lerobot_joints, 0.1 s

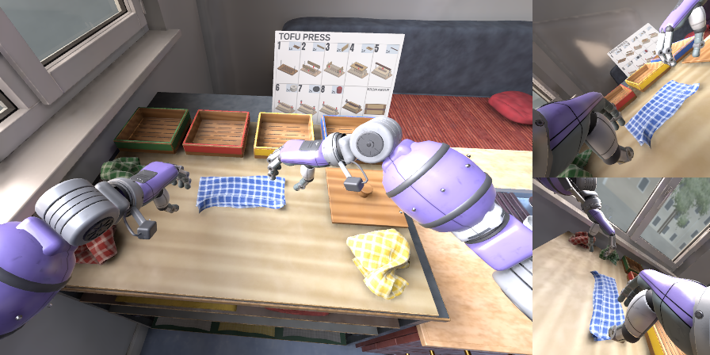R joints 67 37 -44 102 72 -58 -25, 519 -46 117, 9 20 -97, 41 88 22, 45, tips 15 17 124, 21 77 125, 4 77 125, -13 78 122. L joints 32 49 -19 128 25 -58 30, 481 199 108, 25 -7 -97, -93 25 -26, 40, tips 15 -19 124, 21 -74 125, 4 -74 125, -13 -75 122. Torso joints 404. Base. Head 0 50. Camera 172 0 539, 64 0 -77, 0 -100 0
{"right_j1.pos": 66.5, "right_j2.pos": 36.7, "right_j3.pos": -44.3, "right_j4.pos": 101.7, "right_j5.pos": 71.5, "right_j6.pos": -57.5, "right_j7.pos": -24.8, "right_grip.pos": 47, "right_thumb_x.pos": 14.8, "right_thumb_y.pos": 16.9, "right_thumb_z.pos": 124.3, "right_index_x.pos": 20.8, "right_index_y.pos": 77.0, "right_index_z.pos": 125.3, "right_middle_x.pos": 3.9, "right_middle_y.pos": 77.0, "right_middle_z.pos": 125.4, "right_ring_x.pos": -12.7, "right_ring_y.pos": 77.7, "right_ring_z.pos": 121.8, "left_j1.pos": 31.7, "left_j2.pos": 49.5, "left_j3.pos": -19.5, "left_j4.pos": 128.0, "left_j5.pos": 25.0, "left_j6.pos": -57.6, "left_j7.pos": 30.4, "left_grip.pos": 42, "left_thumb_x.pos": 15.0, "left_thumb_y.pos": -18.8, "left_thumb_z.pos": 124.2, "left_index_x.pos": 20.9, "left_index_y.pos": -74.4, "left_index_z.pos": 125.1, "left_middle_x.pos": 4.3, "left_middle_y.pos": -74.1, "left_middle_z.pos": 125.2, "left_ring_x.pos": -12.6, "left_ring_y.pos": -75.1, "left_ring_z.pos": 121.9, "t1.pos": 403.7, "forward.pos": 0.0, "left.pos": 0.0, "turn_left.pos": 0.0, "pan.pos": 0.1, "tilt.pos": 50.0}

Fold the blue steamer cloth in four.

{"right_j1.pos": 72.3, "right_j2.pos": 29.4, "right_j3.pos": -48.3, "right_j4.pos": 94.3, "right_j5.pos": 71.7, "right_j6.pos": -61.8, "right_j7.pos": -29.0, "right_grip.pos": 47, "right_thumb_x.pos": 14.9, "right_thumb_y.pos": 16.8, "right_thumb_z.pos": 124.3, "right_index_x.pos": 20.8, "right_index_y.pos": 77.2, "right_index_z.pos": 125.3, "right_middle_x.pos": 3.9, "right_middle_y.pos": 77.1, "right_middle_z.pos": 125.3, "right_ring_x.pos": -12.7, "right_ring_y.pos": 78.0, "right_ring_z.pos": 121.9, "left_j1.pos": 31.7, "left_j2.pos": 49.5, "left_j3.pos": -19.5, "left_j4.pos": 128.1, "left_j5.pos": 25.0, "left_j6.pos": -57.5, "left_j7.pos": 30.4, "left_grip.pos": 43, "left_thumb_x.pos": 15.0, "left_thumb_y.pos": -18.7, "left_thumb_z.pos": 124.2, "left_index_x.pos": 20.9, "left_index_y.pos": -73.7, "left_index_z.pos": 125.1, "left_middle_x.pos": 4.3, "left_middle_y.pos": -73.9, "left_middle_z.pos": 125.1, "left_ring_x.pos": -12.6, "left_ring_y.pos": -74.3, "left_ring_z.pos": 121.9, "t1.pos": 403.7, "forward.pos": 0.0, "left.pos": 0.0, "turn_left.pos": 0.0, "pan.pos": 0.0, "tilt.pos": 50.0}
